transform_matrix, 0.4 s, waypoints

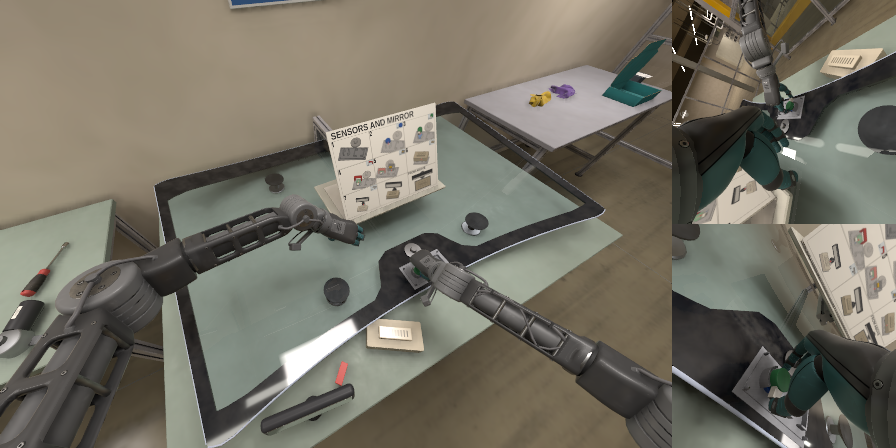R 595 -261 938, 20 -31 -93, 85 52 1, 30, tips 15 15 124, 15 75 125, 6 45 63, -10 42 56. L 622 7 1060, 42 -8 -90, 17 99 -1, 39, tips 15 -20 124, 22 -74 125, 4 -74 125, -13 -75 122. Base. Camera 234 6 1654, 60 5 -80, 8 -100 0
right matrix: -0.486 0.851 0.196 0.595 0.795 0.524 -0.305 -0.261 -0.363 0.007 -0.932 0.938; gripper: 0.030; thumb: 0.015 0.015 0.124; index: 0.015 0.075 0.125; middle: 0.006 0.045 0.063; ring: -0.010 0.042 0.056
left matrix: -0.891 0.171 0.421 0.622 0.152 0.985 -0.079 0.007 -0.428 -0.007 -0.904 1.060; gripper: 0.039; thumb: 0.015 -0.020 0.124; index: 0.022 -0.074 0.125; middle: 0.004 -0.074 0.125; ring: -0.013 -0.075 0.122
base: 0.000 0.000 0.000

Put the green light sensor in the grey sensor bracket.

right matrix: -0.487 0.851 0.196 0.594 0.795 0.525 -0.306 -0.262 -0.363 0.007 -0.932 0.932; gripper: 0.014; thumb: 0.016 0.026 0.123; index: 0.016 0.065 0.124; ring: -0.010 0.043 0.056
left matrix: -0.891 0.171 0.421 0.622 0.152 0.985 -0.079 0.007 -0.428 -0.006 -0.904 1.060; index: 0.021 -0.075 0.125
